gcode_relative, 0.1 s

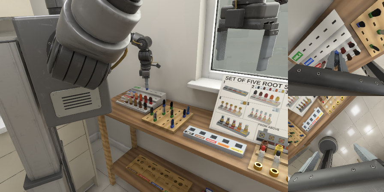R 430 -324 471, 0 0 -100, 0 -100 0, 110. L 491 423 141, 0 0 -100, -44 -90 0, 11. Base. Camera 54 -639 584, 33 85 -41, 92 -38 -6

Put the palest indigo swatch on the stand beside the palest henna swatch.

T2 G91 G1 X-5.5 Y20.4 Z1.9 A0.2 B-0.1 C-5.0 S0.0
